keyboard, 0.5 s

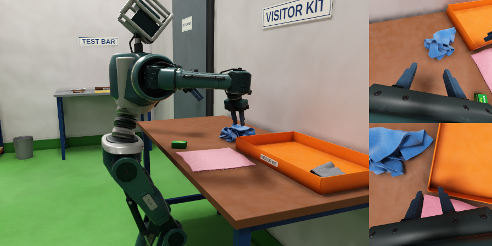R 262 301 1469, 20 96 18, 67 0 -74, 34. L 89 216 1777, 65 74 -16, -24 0 -97, 59. Base. Camera 434, 0 20 98, 100 1 0

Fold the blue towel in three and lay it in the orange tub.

R> a34 f38 w102 k2 q3 j2
